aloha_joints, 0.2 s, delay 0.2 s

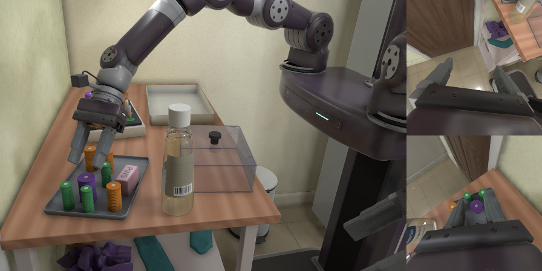R joints -11 69 -7 71 68 34 76, 655 41 98, 35 60 -72, 87 -50 0, 43. L joints 71 26 19 125 75 45 6, 293 402 131, 63 -27 -73, -50 -86 -11, 94. Torso joints 651. Camera 591 657 440, -25 -87 -43, -97 25 5
[1.248, 0.448, 0.331, 2.181, 1.303, 0.790, 0.099, 1.00, -0.184, 1.205, -0.117, 1.242, 1.184, 0.601, 1.324, 0.46, 0.651]

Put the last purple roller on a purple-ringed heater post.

[1.247, 0.448, 0.331, 2.181, 1.303, 0.789, 0.099, 1.00, -0.183, 1.209, -0.114, 1.240, 1.191, 0.599, 1.315, 0.46, 0.651]
